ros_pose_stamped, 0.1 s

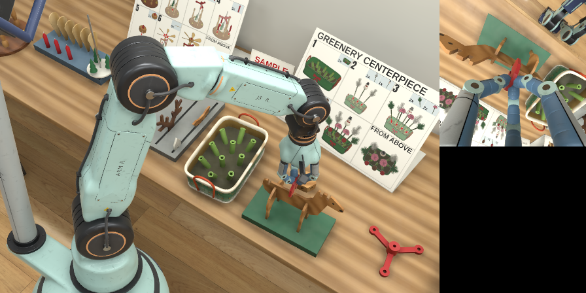R 326 -276 192, -1 -3 -100, -1 100 -3, 1, tips 0 -12 147, 6 4 145, -5 5 145. Base. Camera -354 -501 1161, 53 34 -78, 55 -84 0
pose: {position: {x: 0.3260, y: -0.2765, z: 0.1920}, orientation: {x: 0.007, y: -1.000, z: 0.013, w: 0.003}}
gripper: {position: 0.0014}
thumb: {thumb_x: 0.0000, thumb_y: -0.0118, thumb_z: 0.1466}
index: {index_x: 0.0063, index_y: 0.0042, index_z: 0.1455}
middle: {middle_x: -0.0048, middle_y: 0.0047, middle_z: 0.1447}
base: {forward: 0.0000, left: 0.0000, turn_left: 0.000}

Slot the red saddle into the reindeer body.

pose: {position: {x: 0.3268, y: -0.2747, z: 0.1900}, orientation: {x: -0.015, y: -1.000, z: 0.025, w: 0.004}}
gripper: {position: 0.0057}
thumb: {thumb_x: 0.0000, thumb_y: 0.0055, thumb_z: 0.1373}
index: {index_x: -0.0077, index_y: -0.0088, index_z: 0.1345}
middle: {middle_x: 0.0112, middle_y: -0.0083, middle_z: 0.1317}
